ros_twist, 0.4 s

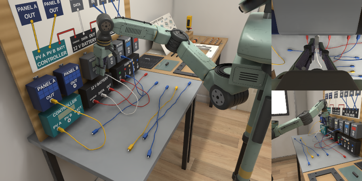R 820 61 212, 24 0 -97, 0 -100 0, 12. Base. Camera 175 795 648, 45 -73 -51, -87 -49 -6

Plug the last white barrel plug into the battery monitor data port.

twist: {linear: {x: 0.017, y: 0.001, z: 0.000}, angular: {x: 0.00, y: 0.00, z: 0.00}}
gripper: {position: 0.000}
cmd_vel: {linear: {x: -0.001, y: 0.000}, angular: {z: 0.000}}
